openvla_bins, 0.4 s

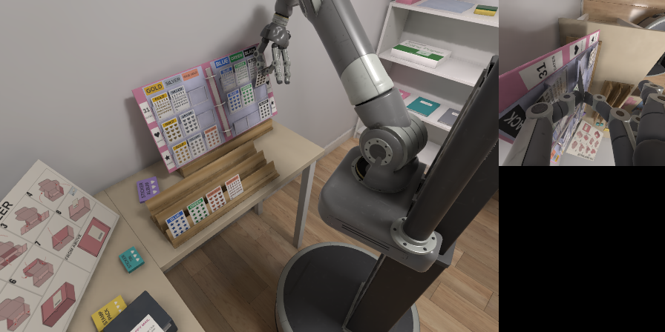R 57 -388 1164, -31 81 50, 70 55 -46, 0, tips 0 -11 175, 30 105 171, 0 8 178, -30 110 169. Base. Camera 1558, -3 -73 -68

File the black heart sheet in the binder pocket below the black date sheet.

127 134 135 129 126 127 0 128 128 128 128 128 128 128 128 128 128 128 128 128 128 128
